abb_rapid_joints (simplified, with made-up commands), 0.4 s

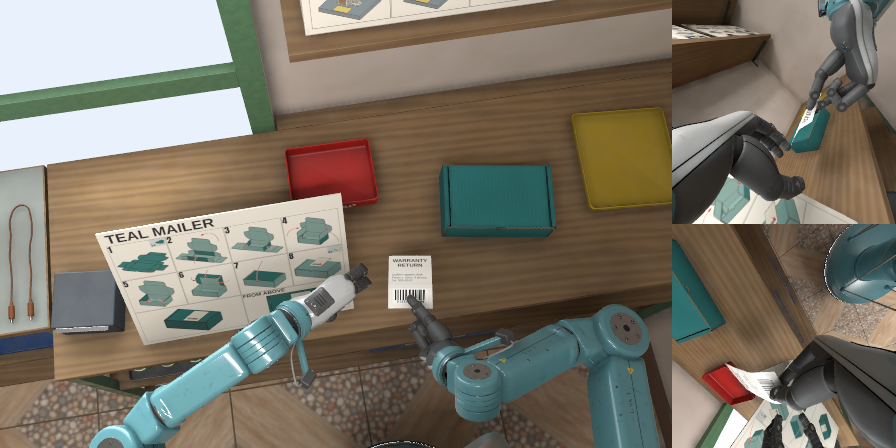R joints 81 14 -72 133 40 -102 -102, 450 27 998, 89 42 -18, -20 2 -98, 0, tips 15 38 125, 17 49 125, 6 45 66. L joints 59 61 -42 132 68 -48 14, 477 132 989, 27 -33 -91, -58 70 -42, 41, tips 15 -19 124, 21 -75 125, 4 -75 125. Torso joints 230. Base. Camera 216 162 2196, 31 -1 -95, -4 -100 0
T_ROB_R: MoveAbsJ [80.9,14.5,-71.7,133.4,39.9,-102.5,-101.6], v10, fine, tool0;
T_ROB_R: g_MoveTo 0.0;
T_ROB_R: Set_thumb [15.3,37.9,124.5];
T_ROB_R: Set_index [17.0,48.9,124.8];
T_ROB_R: Set_middle [6.3,44.6,66.2];
T_ROB_L: MoveAbsJ [58.8,61.4,-42.3,132.2,68.4,-48.1,13.9], v10, fine, tool0;
T_ROB_L: g_MoveTo 41.3;
T_ROB_L: Set_thumb [15.1,-18.8,124.2];
T_ROB_L: Set_index [21.3,-75.2,125.4];
T_ROB_L: Set_middle [4.3,-75.0,125.0];
Set_torso [230.1];
Set_base [0.0,0.0,0.0];

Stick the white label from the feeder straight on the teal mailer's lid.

T_ROB_R: MoveAbsJ [80.9,14.5,-71.7,133.2,39.8,-102.4,-101.6], v300, fine, tool0;
T_ROB_R: Set_thumb [15.4,44.1,122.6];
T_ROB_R: Set_index [16.9,47.4,124.0];
T_ROB_R: Set_middle [6.3,44.1,66.5];
T_ROB_L: MoveAbsJ [58.8,61.4,-42.4,132.1,68.5,-48.0,13.8], v400, fine, tool0;
T_ROB_L: g_MoveTo 41.5;
T_ROB_L: Set_thumb [15.2,-18.0,124.3];
T_ROB_L: Set_index [21.4,-75.2,125.3];
T_ROB_L: Set_middle [4.3,-75.1,125.0];
Set_base [25.5,-106.2,-1.3];
